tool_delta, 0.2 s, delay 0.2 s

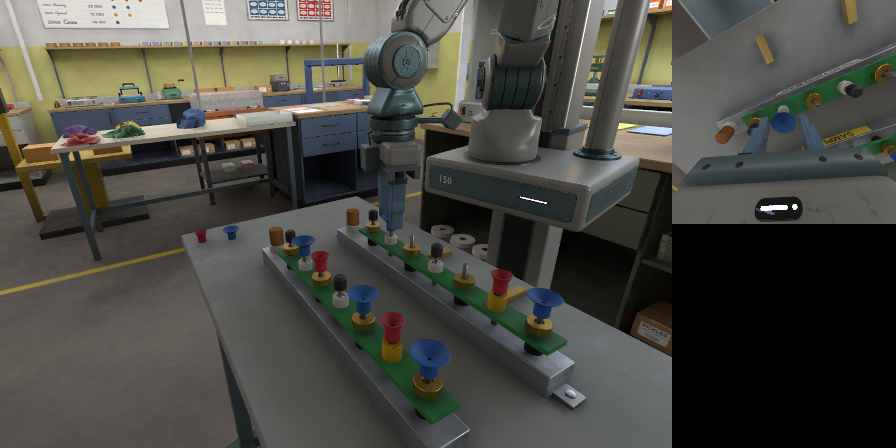R 78 223 546, 0 100 0, 18 0 -98, 42. Base. Camera 326, -1 40 92, 100 4 0

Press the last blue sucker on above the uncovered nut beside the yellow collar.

R461473487500500499502 B500500500
